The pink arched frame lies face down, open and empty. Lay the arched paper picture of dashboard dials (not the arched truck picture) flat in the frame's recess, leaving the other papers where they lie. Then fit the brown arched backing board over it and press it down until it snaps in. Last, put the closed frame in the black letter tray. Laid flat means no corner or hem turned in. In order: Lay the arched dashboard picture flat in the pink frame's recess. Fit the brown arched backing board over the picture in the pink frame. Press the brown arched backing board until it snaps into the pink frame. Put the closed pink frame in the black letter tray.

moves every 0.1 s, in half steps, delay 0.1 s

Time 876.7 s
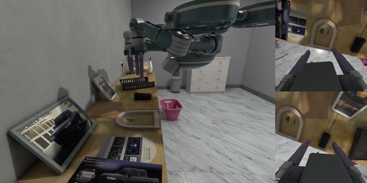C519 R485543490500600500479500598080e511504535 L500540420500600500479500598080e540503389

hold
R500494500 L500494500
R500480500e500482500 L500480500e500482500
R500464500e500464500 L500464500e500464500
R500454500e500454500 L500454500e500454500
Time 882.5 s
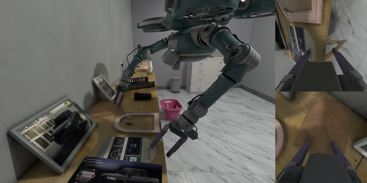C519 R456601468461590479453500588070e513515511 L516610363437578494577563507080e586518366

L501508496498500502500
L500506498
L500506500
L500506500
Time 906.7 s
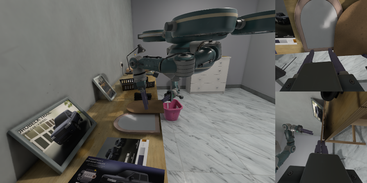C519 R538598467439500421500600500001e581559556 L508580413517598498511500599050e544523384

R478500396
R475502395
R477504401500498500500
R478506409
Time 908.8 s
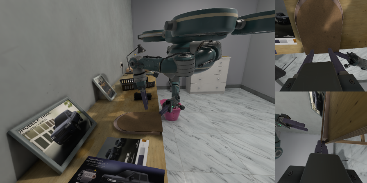C519 R528601428441500420500600500002e575573524 L508580413517598498511500599050e544523384

hold
R507500503 L500514500
R518500506 L502536500
R529500510 L504556499
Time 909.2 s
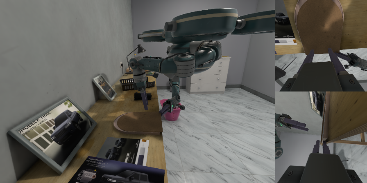C519 R528601428440500420500600500010e576573524 L507581413517599498511500599050e544524384

R532500514 L502560502
R525500511 L502560500
L502562500
R504500499 L502552500
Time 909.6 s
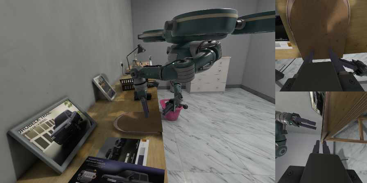C519 R534601431440500420500600500010e579573526 L508592413517598498511500599050e545529385

L500532500
L498518500
L500512500
L498510500
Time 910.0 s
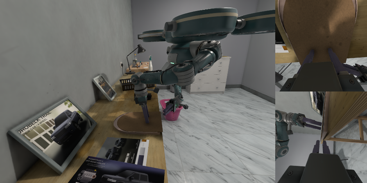C519 R535601431440500420500600500010e579572526 L508600413517598498510500599050e545533386

L494506499
L490504500
L488502503
L488502503
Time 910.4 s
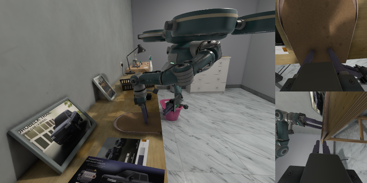C519 R534601431440500420500600500010e579572526 L507601413517598498511500599050e544533387

L488502501
L488502501
L488502501
L490504502
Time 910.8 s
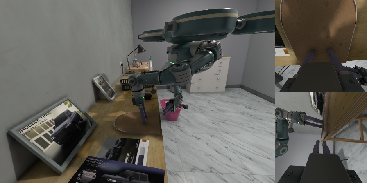C519 R534601431440500420500600500010e579572526 L505601413517598498511500599050e543533389

L494508501
L498508500
L500510500
L500514500
